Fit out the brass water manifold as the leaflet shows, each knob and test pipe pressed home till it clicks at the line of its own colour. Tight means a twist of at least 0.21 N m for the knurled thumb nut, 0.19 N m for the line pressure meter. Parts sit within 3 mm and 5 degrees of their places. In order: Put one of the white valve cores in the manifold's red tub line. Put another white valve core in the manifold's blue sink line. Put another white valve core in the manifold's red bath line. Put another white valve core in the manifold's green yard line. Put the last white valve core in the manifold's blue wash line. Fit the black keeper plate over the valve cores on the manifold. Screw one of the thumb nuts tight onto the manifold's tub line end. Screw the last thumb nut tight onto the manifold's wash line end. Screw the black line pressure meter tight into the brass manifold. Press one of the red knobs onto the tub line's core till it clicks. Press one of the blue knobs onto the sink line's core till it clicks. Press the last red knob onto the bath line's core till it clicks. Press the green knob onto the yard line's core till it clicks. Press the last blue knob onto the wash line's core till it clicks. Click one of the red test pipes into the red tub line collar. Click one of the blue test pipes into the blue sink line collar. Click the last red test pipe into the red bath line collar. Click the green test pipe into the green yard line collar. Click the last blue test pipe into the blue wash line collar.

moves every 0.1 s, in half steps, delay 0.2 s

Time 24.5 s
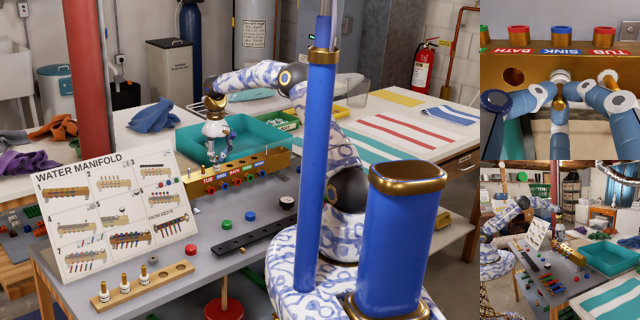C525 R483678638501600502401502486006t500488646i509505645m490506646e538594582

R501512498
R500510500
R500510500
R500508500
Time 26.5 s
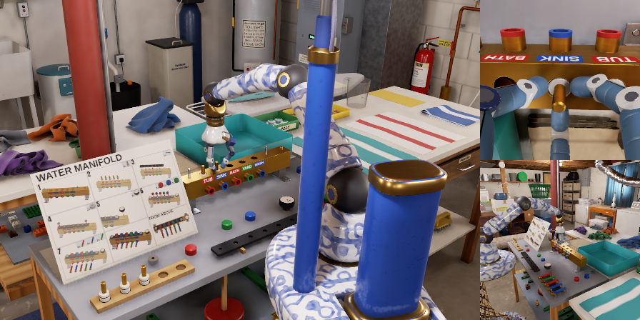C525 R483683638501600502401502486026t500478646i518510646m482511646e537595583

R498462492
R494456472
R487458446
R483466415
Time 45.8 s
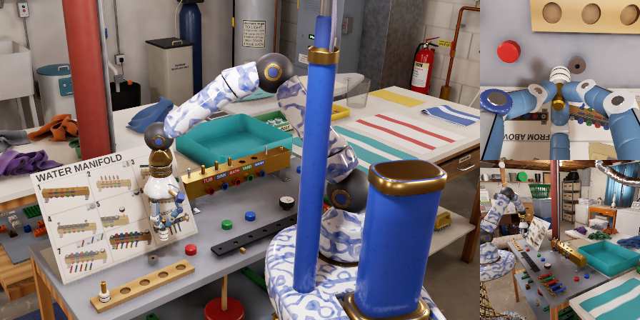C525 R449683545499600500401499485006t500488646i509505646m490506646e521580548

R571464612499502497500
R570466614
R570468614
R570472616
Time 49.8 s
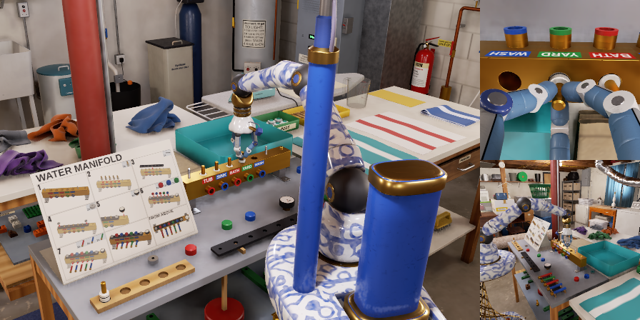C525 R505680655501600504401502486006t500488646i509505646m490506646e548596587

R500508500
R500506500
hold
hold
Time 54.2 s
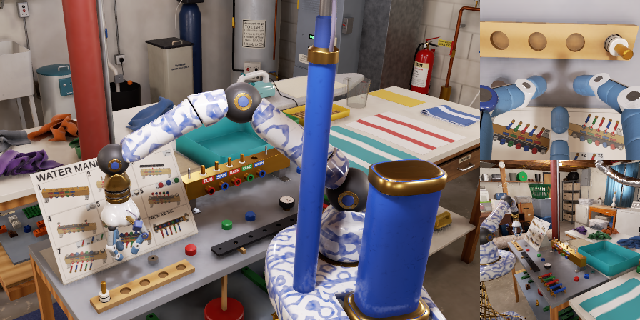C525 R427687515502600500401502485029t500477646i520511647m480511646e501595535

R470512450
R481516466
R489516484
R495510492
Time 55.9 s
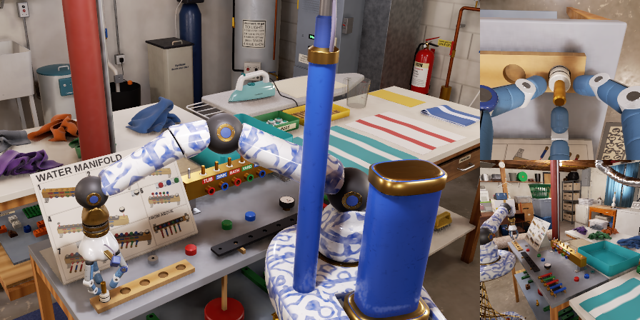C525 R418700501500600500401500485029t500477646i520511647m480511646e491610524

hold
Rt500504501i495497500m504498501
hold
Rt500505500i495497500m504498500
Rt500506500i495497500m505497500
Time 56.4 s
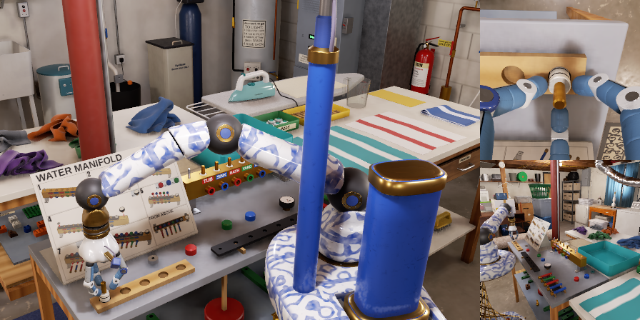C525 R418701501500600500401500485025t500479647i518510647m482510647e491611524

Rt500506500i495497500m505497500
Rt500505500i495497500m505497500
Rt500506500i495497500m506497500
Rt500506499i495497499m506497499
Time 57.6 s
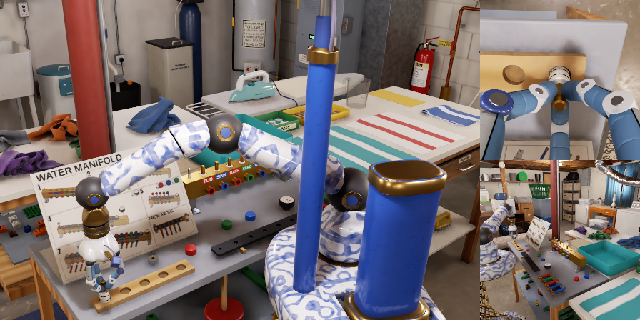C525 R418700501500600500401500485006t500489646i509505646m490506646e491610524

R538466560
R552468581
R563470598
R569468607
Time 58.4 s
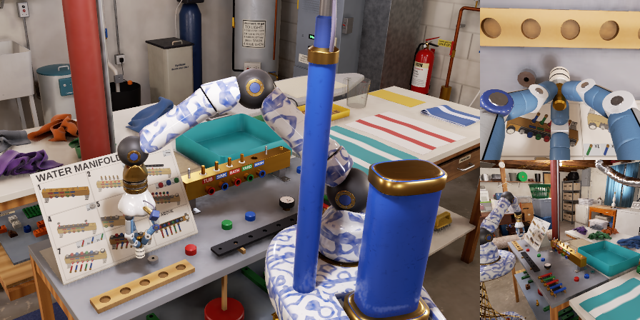C525 R438686531499600499401499485006t500489646i509505646m490506646e509588541

R577468609
R578468607
R578470607501502498500
R580472609
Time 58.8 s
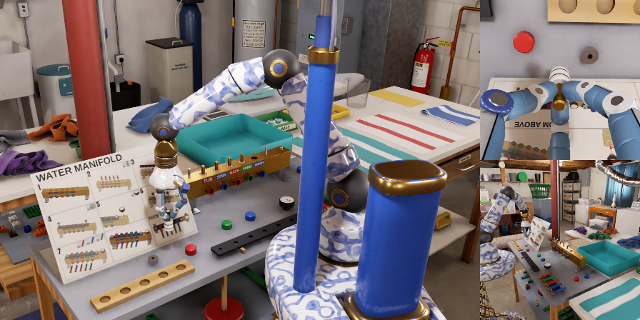C525 R454679554499600499401499485006t500489646i509505646m490506646e524578550

R580472609
R578474607
R577476609
R576478611
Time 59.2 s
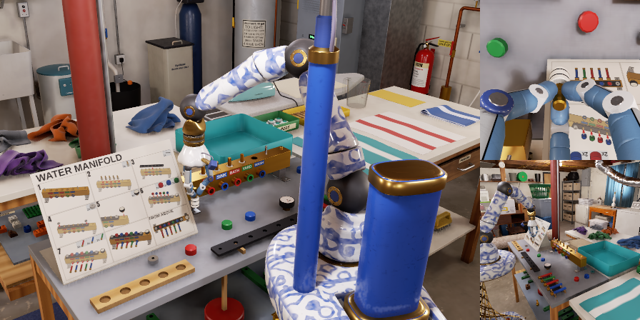C525 R469674573499600500401499486006t500489646i509505646m490506646e538573553

R571480612
R570482614
R570486616501502498500
R567490617
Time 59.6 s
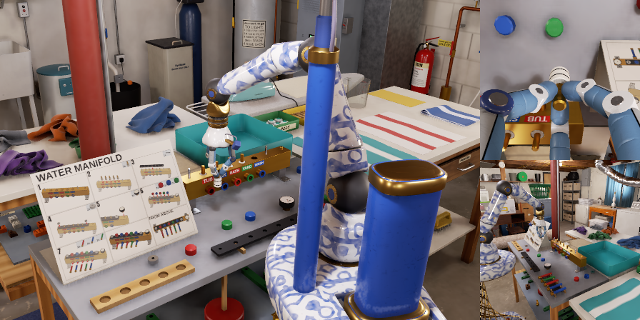C525 R485669597499600500401499486006t500489646i509505646m490506646e548571558

R562494618
R558498621
R554502620
R548504614
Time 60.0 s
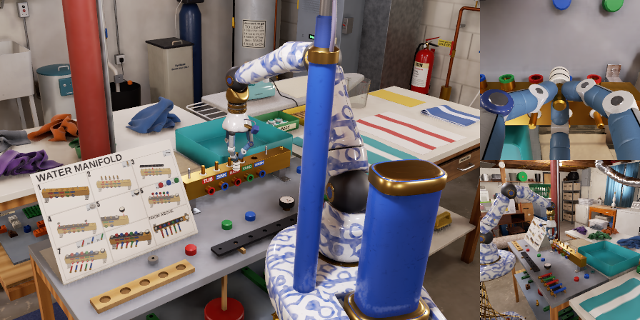C525 R501666625500600499401500486006t500489646i509505646m490506646e552575567

R541506607
R535508597
R527510584
R521510571
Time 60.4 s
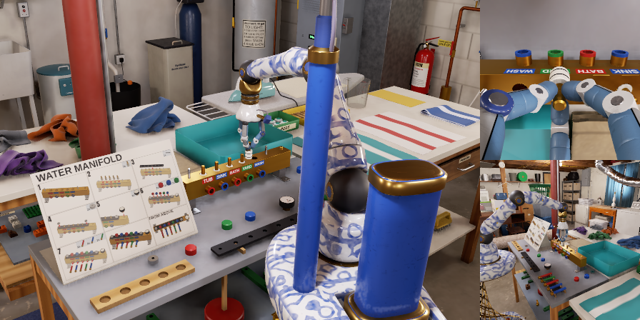C525 R510667645500600499401500486006t500489646i509505646m490506646e554586580

R516512553
R511514535
R504514519
hold
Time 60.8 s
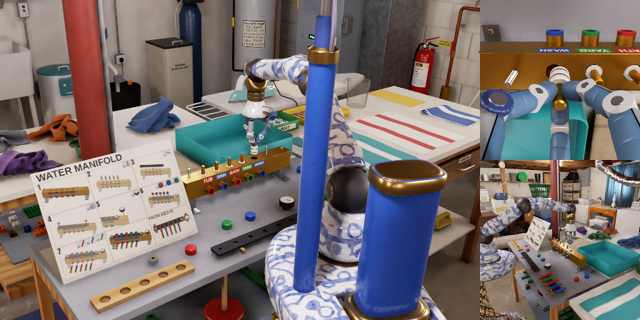C525 R516670662500600499401500487006t500489646i509505646m490506646e553597589

R499502502
R500498500502500501500i484492490m515490490
hold
hold
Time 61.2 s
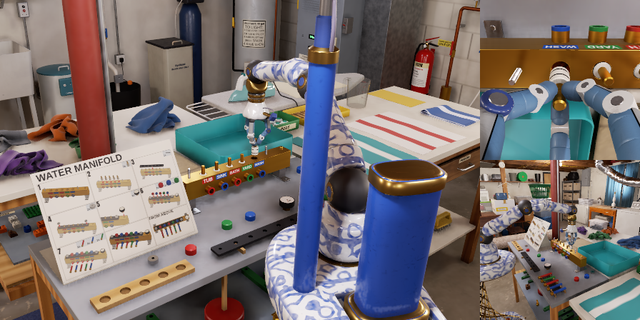C525 R516671663500600500401500486006t500489646i509505646m490506646e552599591

R498502499
R498506499
R498510499
R498510499
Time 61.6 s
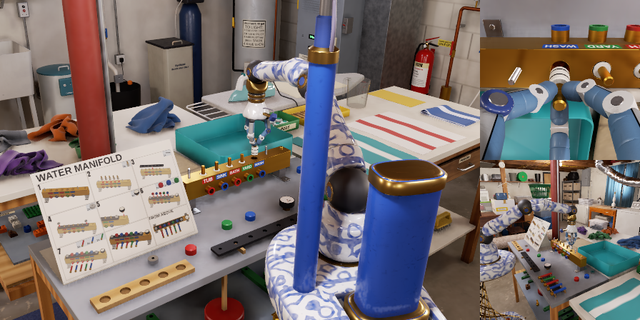C525 R516672663500600500401500486006t500489646i509505646m490505646e552599591

R498510499
R500510500
R500512500
R500512500
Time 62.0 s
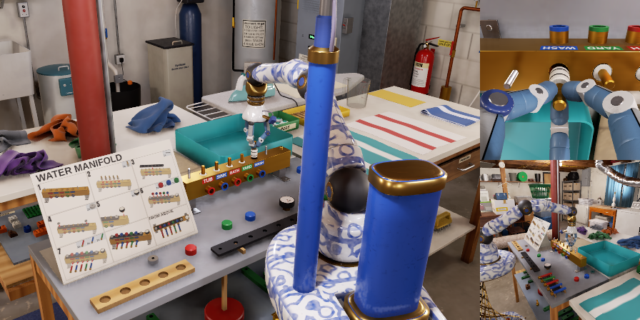C525 R516674663500600500401500486006t500489646i509505646m490505646e552599591

R500510500
R500510500
R500512500
R500512500
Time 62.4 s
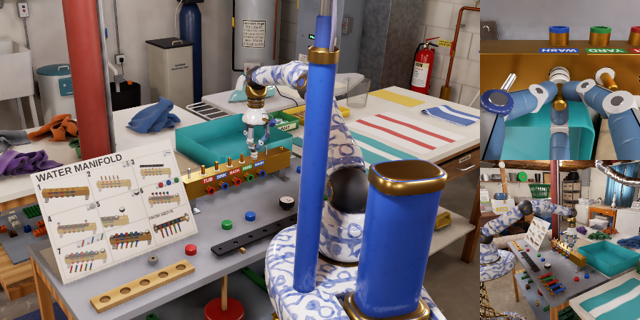C525 R516676663500600500401500486006t500489646i509505646m490505646e552600591

R500510500
R500510500
R500512500
R500512500
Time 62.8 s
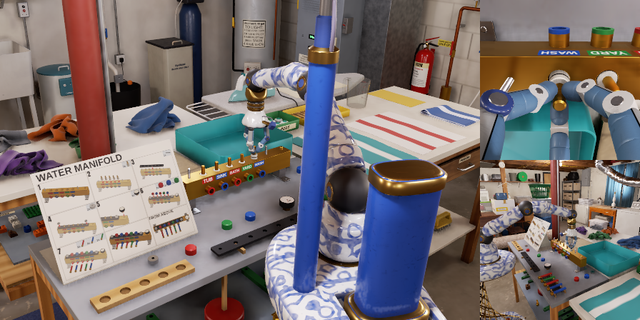C525 R516679663500600500401500486006t500489646i509505646m490505646e552601592

R500510500
R500510500
R500510500
R500508500
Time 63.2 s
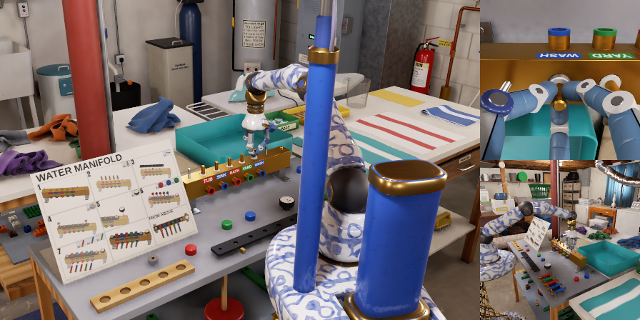C525 R516681663500600500401500486006t500489646i509505646m490505646e552602592

R500504500
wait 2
Rt500509496i489493494m511493494
Rt500503499i497498499m503498499
Rt500499500i501500500m499500500
Rt500499500i501501500m499501500
Rt500498499i501501499m499501499
Rt500498499i502501499m498501499
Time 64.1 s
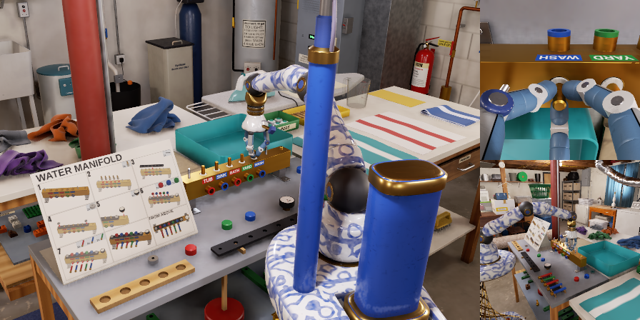C525 R516683663500600501401500486007t500488647i510505647m489506647e552602593

Rt500494500i506504500m495503500
Rt500489500i511507500m490506500
Rt500485500i514508500m487508500
Rt500483500i516509500m485509500
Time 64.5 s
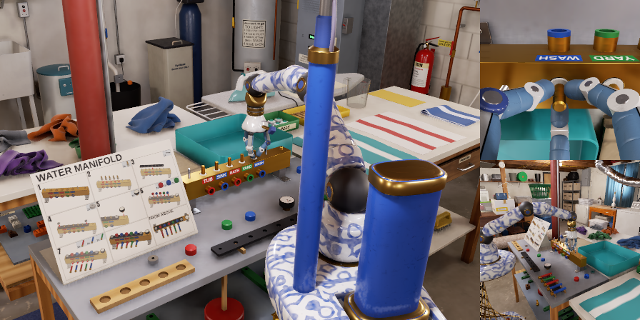C525 R516683663500600500401500486014t500484646i513507646m486507646e552602593

Rt500482500i516509500m484510500
Rt500485500i514508500m486508500
Ri509505500
hold
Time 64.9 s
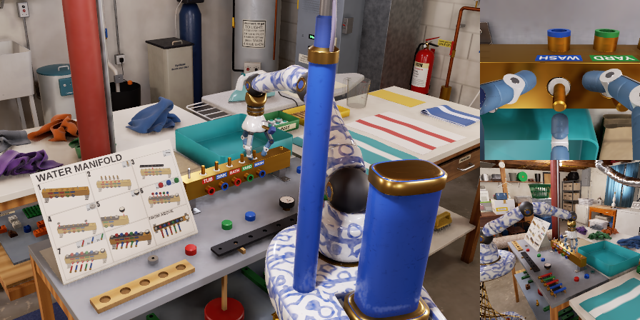C525 R516683663500600500401500486054t500464646i530517646m470517646e552602593

hold
hold
R502496501
R502482501
R500466493500502500500
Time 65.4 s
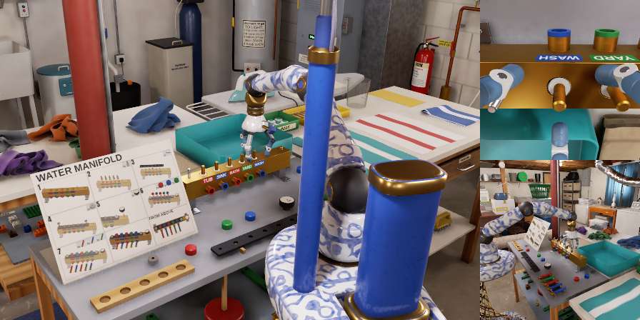C525 R516683663500600500401500486073t500455646i539522646m461522646e552602593

R498458473500506500500
R495460449500512500500
R493466419498522499500
R492474395498532499500
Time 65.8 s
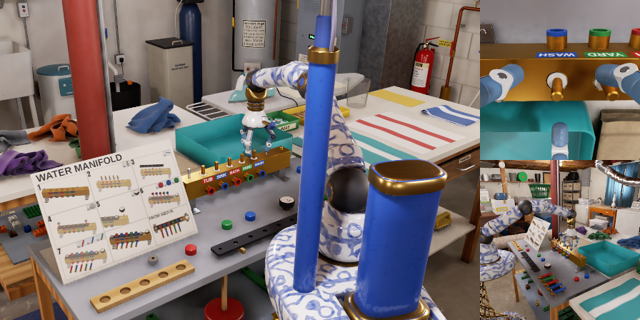C525 R515677661500600501401500488073t500455646i539522646m461522646e553598590

R492484379498542499500
R497496372498548499500
R504518372497552501500
R512538374497554501500
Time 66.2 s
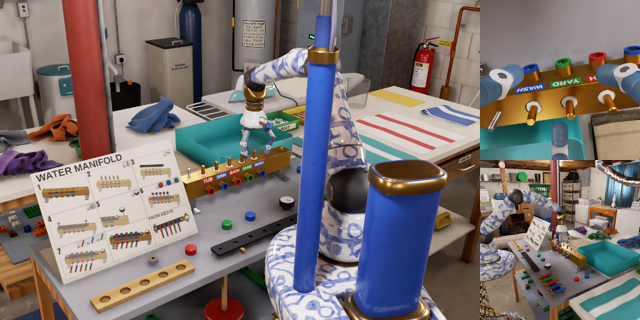C525 R514672645500600501400500506073t500455646i539522646m461522646e555582576

R517552380497554501500
R519560386497552498500
R518560390497548498500
R516554398497542501500
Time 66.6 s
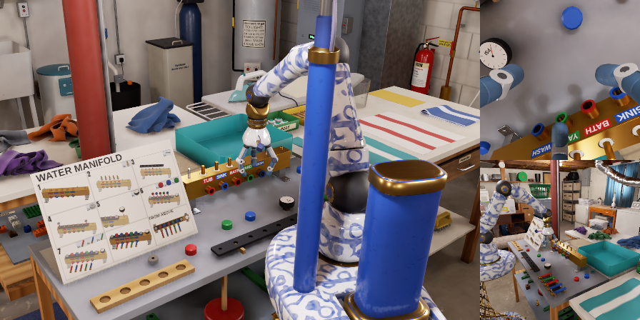C525 R515677618500600501409499542073t500455646i539522646m461522646e555571560

R514544409497534501500
R513536418498528499500
R509530430498522499500
R506526442500516500500
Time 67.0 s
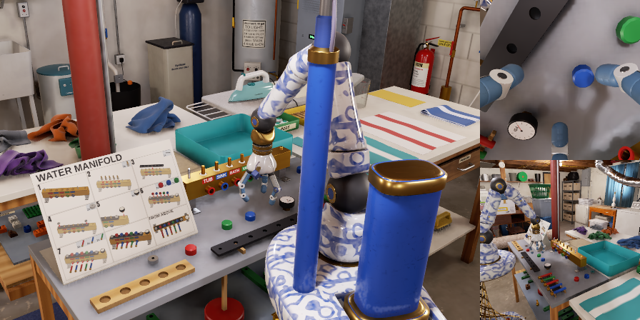C525 R518690594500600500430500572073t500455646i539522646m461522646e554567552

R503524462499510502500
R502520478
R501512491498502499500
R499504497
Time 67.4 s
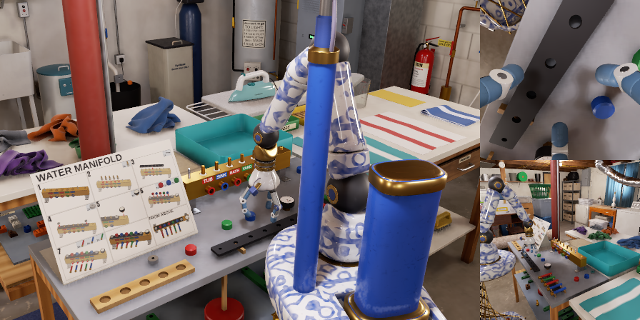C525 R520696582500600501440500580073t500455646i539522646m461522646e552566548

hold
hold
R502514501
R499530502
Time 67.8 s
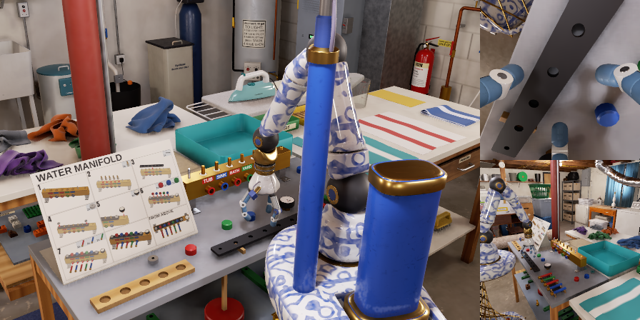C525 R520698580501600500441500581073t500455646i539522646m461522646e551567549

R499540502
R499540502
R500534500501498503500
R500526500
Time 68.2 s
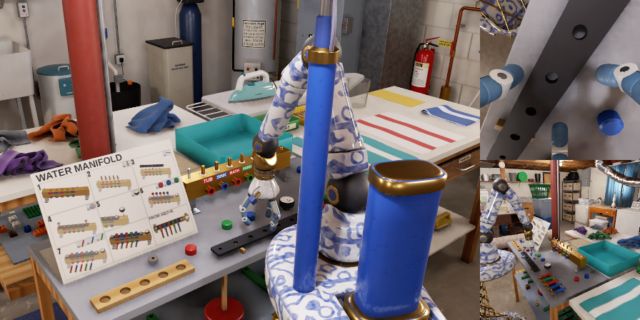C525 R520703580501600500441501581073t500455646i539522646m461522646e548569554

R501514498
hold
hold
hold
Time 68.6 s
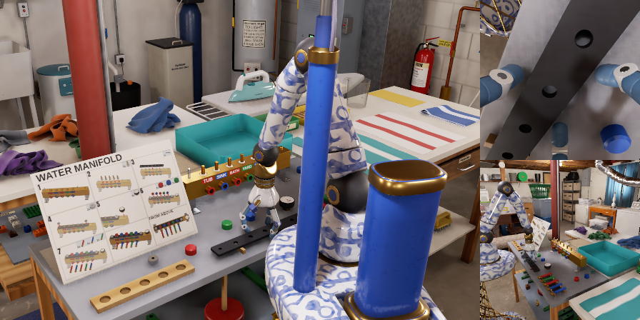C525 R520709580499600500440500580073t500455646i539522646m461522646e545572558

Rt500505500i496498500m504498500
hold
Rt500505500i496498500m504498500
Rt500505500i496498500m504498500
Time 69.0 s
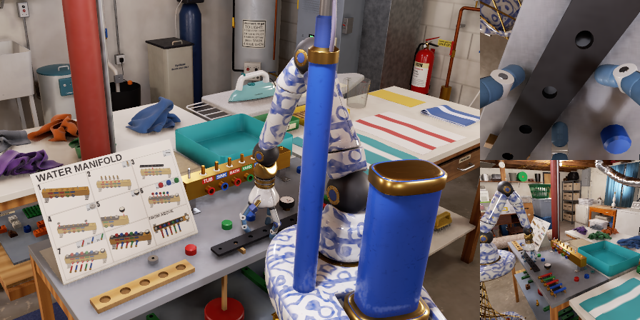C525 R520709580499600500440500580070t500457646i537521646m463521646e545572558

Ri496498500m504498500
Rt500499500i496498500m504498500
Ri496497500m504498500
Ri496497500m499500500
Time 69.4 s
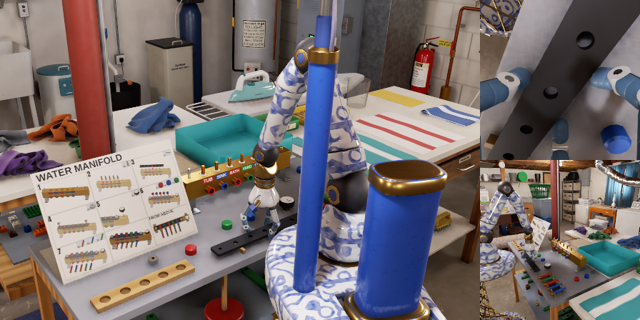C525 R520709580499600500440500580061t500461646i533520646m467519646e545572558

Ri496497500
Ri496497500
Ri496497500
Ri496497500
Rt500502500i497498499m503498500
Rt500508499i492494497m510494498
